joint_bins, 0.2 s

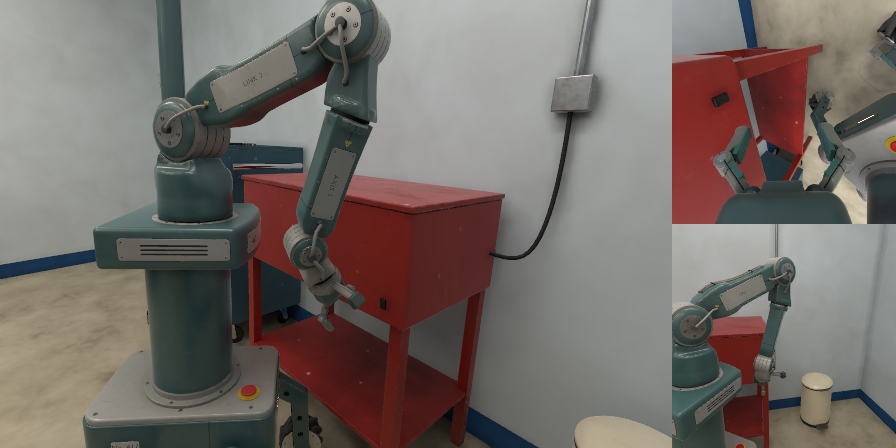R joints 29 59 139 -45 -43 -115, 330 -62 640, 43 31 -85, -69 -50 -53, 70. Camera 222 -757 996, 12 97 -22, 99 -11 4

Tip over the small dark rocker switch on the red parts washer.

done
